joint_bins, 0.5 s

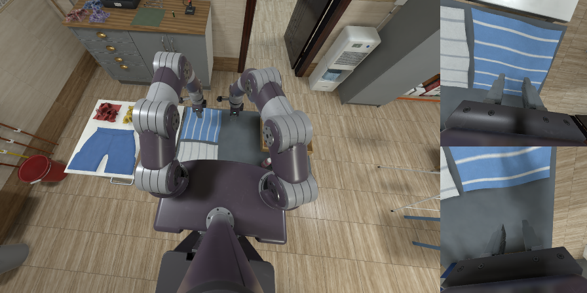R joints -20 54 26 66 -1 34 110, 502 -29 941, -1 -1 -100, 100 1 -1, 36. L joints -2 51 25 77 0 27 -88, 504 176 942, 0 0 -100, 100 0 0, 38. Torso joints 863. Base. Camera 0 6 1713, 36 3 -93, 9 -100 0

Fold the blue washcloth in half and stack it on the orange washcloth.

100 147 116 106 128 141 156 107 161 129 129 128 131 126 91 111 128 128 128 128
